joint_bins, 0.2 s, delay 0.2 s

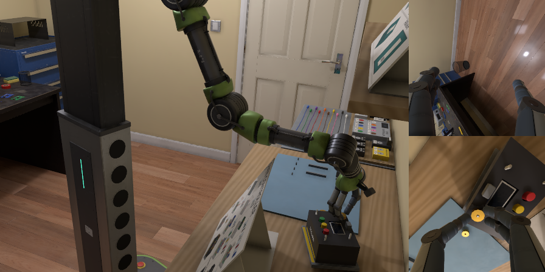R joints 78 19 70 36 -70 113, 254 -730 954, -1 0 -100, -95 30 1, 23, tips 0 -20 145, 12 19 146, -12 21 147. L joints 81 -1 88 0 -83 -46, 217 647 917, 54 41 -74, -62 -40 -67, 126, tips 0 75 145, 12 -74 147, -12 -74 147. Torso joints 822. Base. Camera -751 -1026 1620, 69 59 -41, 66 -75 3

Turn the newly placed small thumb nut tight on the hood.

126 147 96 117 92 63 55 128 127 129 128 128 128 128 128 128 128 128 128 128 128 128 255 128 128 128 128 128 128 128 128 128 128 128 128 128
